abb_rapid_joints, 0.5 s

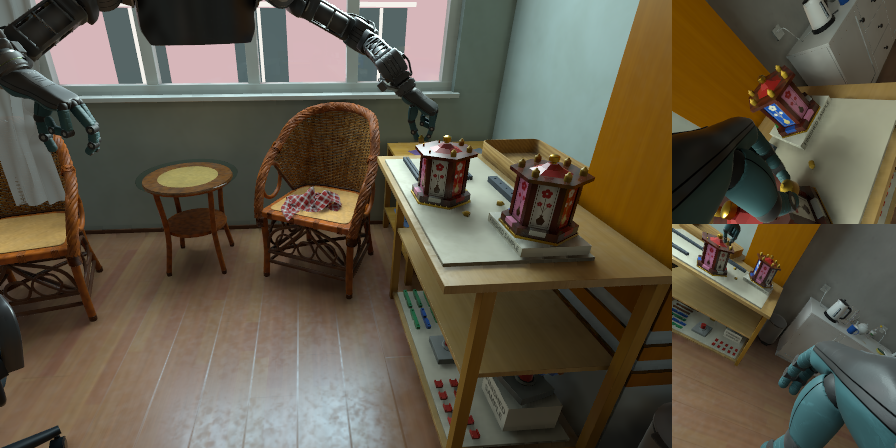R joints 35 49 -22 87 82 -80 -46, 571 -339 1145, 0 0 -100, 50 87 0, 63, tips 15 8 124, 23 86 125, 6 86 126, -10 40 66. L joints -11 65 -4 107 25 -69 64, 464 535 1032, -5 9 -100, -77 -64 -1, 5, tips 16 -33 124, 16 -60 125, 7 -45 63, -10 -43 56. Torso joints 552. Base. Camera 1456 -207 1375, -80 37 -47, 42 91 0
T_ROB_R: MoveAbsJ [35.4,49.0,-22.3,86.6,82.1,-80.1,-46.4], vmax, fine, tool0;
T_ROB_R: g_MoveTo 62.9;
T_ROB_R: Set_thumb [15.2,8.0,124.1];
T_ROB_R: Set_index [23.4,85.6,125.5];
T_ROB_R: Set_middle [6.0,86.2,125.5];
T_ROB_R: Set_ring [-9.9,39.9,65.9];
T_ROB_L: MoveAbsJ [-10.7,64.9,-4.4,107.1,24.8,-68.9,64.4], vmax, fine, tool0;
T_ROB_L: g_MoveTo 4.6;
T_ROB_L: Set_thumb [15.6,-33.1,124.3];
T_ROB_L: Set_index [15.5,-60.5,125.1];
T_ROB_L: Set_middle [6.5,-45.1,62.9];
T_ROB_L: Set_ring [-10.0,-42.8,55.7];
Set_torso [552.4];
Set_base [0.0,0.0,0.0];

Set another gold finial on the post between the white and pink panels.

T_ROB_R: MoveAbsJ [35.5,48.9,-22.3,86.6,82.0,-80.1,-46.4], vmax, fine, tool0;
T_ROB_L: MoveAbsJ [-27.0,66.7,7.4,102.2,26.1,-56.0,63.7], vmax, fine, tool0;
T_ROB_L: g_MoveTo 0.0;
T_ROB_L: Set_thumb [16.4,-47.3,119.4];
T_ROB_L: Set_index [17.2,-47.7,120.9];
T_ROB_L: Set_middle [6.5,-45.2,63.1];
T_ROB_L: Set_ring [-10.0,-42.0,56.5];
